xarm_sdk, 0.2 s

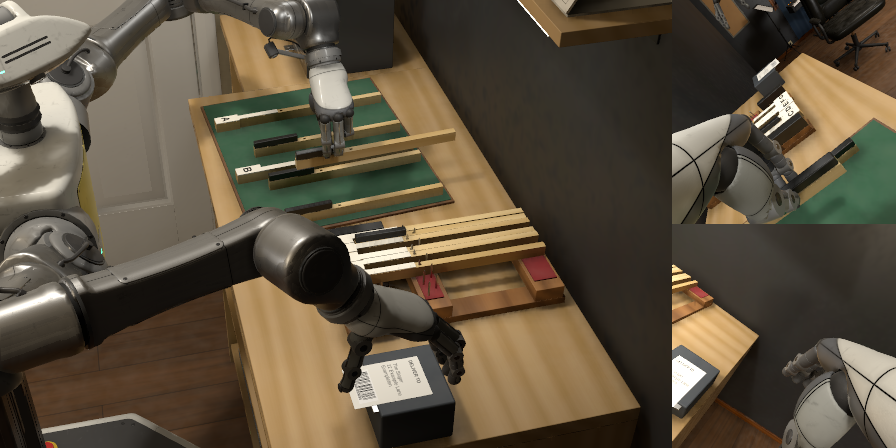R 471 -512 287, 0 0 -100, 100 0 0, 104, tips 9 -10 133, 25 112 135, 7 113 135, -11 113 131. L 550 184 126, 7 -1 -100, -4 100 -1, 6, tips 16 -37 135, 26 -60 136, 7 -59 136, -11 -46 60. Base. Camera 228 -1284 1152, 17 76 -63, 97 -23 -1
right.set_servo_cartesian([471.3, -512.1, 287.0, -179.8, 0.0, 90.0])
right.set_gripper_position(850)
right.move_thumb(8.8, -10.0, 133.1)
right.move_index(24.9, 112.2, 134.9)
right.move_middle(6.5, 112.7, 135.3)
right.move_ring(-11.4, 113.1, 131.3)
left.set_servo_cartesian([550.1, 183.5, 125.6, -179.4, 3.8, -177.8])
left.set_gripper_position(49)
left.move_thumb(16.3, -37.3, 134.6)
left.move_index(25.5, -59.6, 135.8)
left.move_middle(7.1, -59.4, 136.1)
left.move_ring(-10.9, -46.4, 59.9)
base.move(0.0, 0.0, 0.0)

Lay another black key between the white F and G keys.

right.set_servo_cartesian([471.3, -512.1, 287.0, -179.9, -0.1, 90.0])
left.set_servo_cartesian([562.7, 129.0, 125.8, -178.6, 5.0, -178.2])
left.set_gripper_position(0)
left.move_thumb(18.5, -56.5, 127.6)
left.move_index(23.6, -50.4, 132.5)
left.move_middle(6.1, -48.9, 131.0)
left.move_ring(-10.9, -46.2, 60.3)
base.move(-0.1, -0.2, 0.0)
